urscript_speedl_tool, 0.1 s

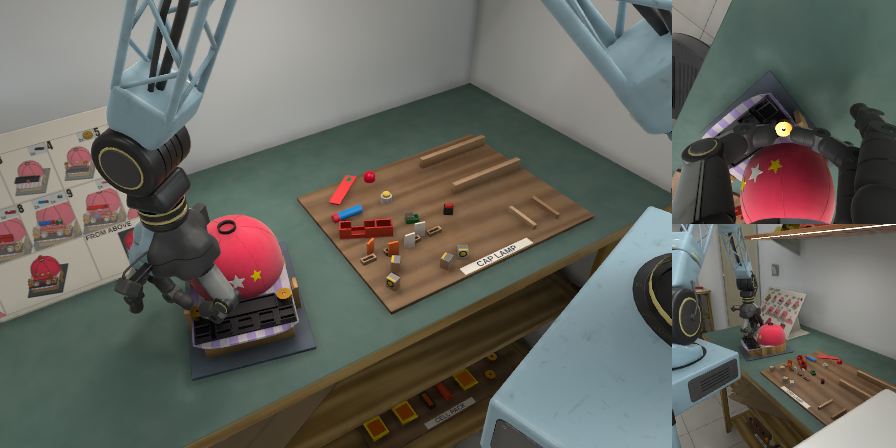R -243 582 515, -1 100 1, -89 -1 45, 15, tips 0 -21 158, 30 95 176, 0 17 160, -30 94 176. Camera 656, -4 64 77, 100 6 0

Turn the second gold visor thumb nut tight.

speedl(in_tool([-0.021, -0.033, -0.022, 0.37, -0.04, -0.18]), a=5)
rq_move(219)
set_thumb([0.000, 0.000, 0.000])
set_index([0.000, 0.086, -0.045])
set_middle([0.000, 0.013, 0.000])
set_ring([0.000, 0.085, -0.045])
